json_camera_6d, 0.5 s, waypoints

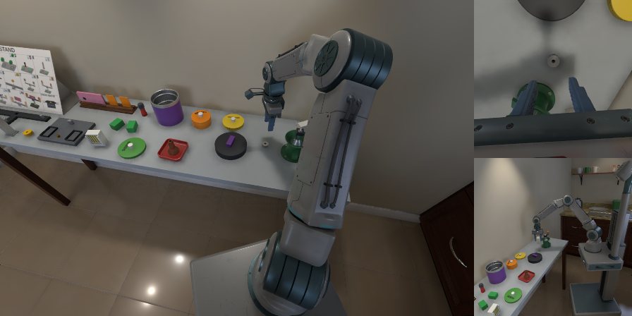R 130 -140 858, 2 62 78, -14 -77 62, 46. Base. Head -15 51. Camera 1514, 0 -63 -78
{"arm": {"position": [0.130, -0.140, 0.858], "rotation": [-0.990, 0.123, -0.076, -0.143, -0.773, 0.618], "gripper": 0.046}, "base": [0.000, 0.000, 0.000], "head": [-0.261, 0.889]}

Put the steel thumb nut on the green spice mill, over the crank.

{"arm": {"position": [0.128, -0.066, 0.953], "rotation": [-0.963, 0.219, -0.158, -0.270, -0.756, 0.596], "gripper": 0.046}, "base": [0.000, 0.000, 0.000], "head": [-0.260, 0.887]}
